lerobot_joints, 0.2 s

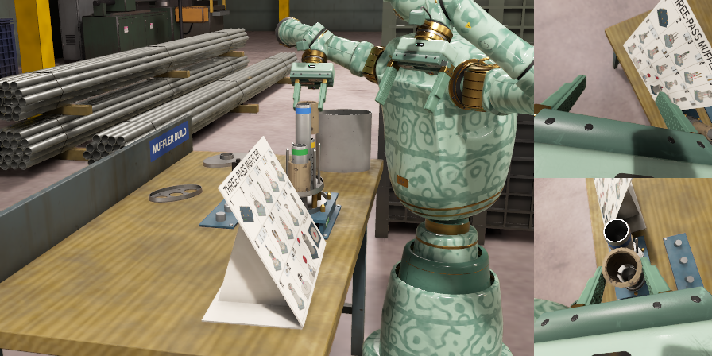R joints 126 47 -95 136 -111 64 24, 420 -52 299, 36 53 -76, 82 -57 -1, 54. L joints 103 83 -49 118 -147 137 -5, 442 449 388, 50 16 -85, 30 -95 0, 110. Torso joints 247. Base. Camera 1129 1540 602, -33 -90 -28, -94 35 -1
{"right_j1.pos": 126.4, "right_j2.pos": 47.2, "right_j3.pos": -94.6, "right_j4.pos": 136.2, "right_j5.pos": -110.9, "right_j6.pos": 63.8, "right_j7.pos": 23.8, "right_grip.pos": 49, "left_j1.pos": 103.1, "left_j2.pos": 82.5, "left_j3.pos": -49.0, "left_j4.pos": 117.6, "left_j5.pos": -147.5, "left_j6.pos": 137.3, "left_j7.pos": -4.9, "left_grip.pos": 100, "t1.pos": 247.0, "forward.pos": 0.0, "left.pos": 0.0, "turn_left.pos": 0.0}

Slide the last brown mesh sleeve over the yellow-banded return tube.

{"right_j1.pos": 125.7, "right_j2.pos": 47.1, "right_j3.pos": -95.5, "right_j4.pos": 136.9, "right_j5.pos": -113.2, "right_j6.pos": 63.6, "right_j7.pos": 24.7, "right_grip.pos": 46, "left_j1.pos": 103.1, "left_j2.pos": 82.5, "left_j3.pos": -49.0, "left_j4.pos": 117.6, "left_j5.pos": -147.5, "left_j6.pos": 137.2, "left_j7.pos": -4.9, "left_grip.pos": 100, "t1.pos": 247.0, "forward.pos": 0.1, "left.pos": 0.2, "turn_left.pos": 0.0}
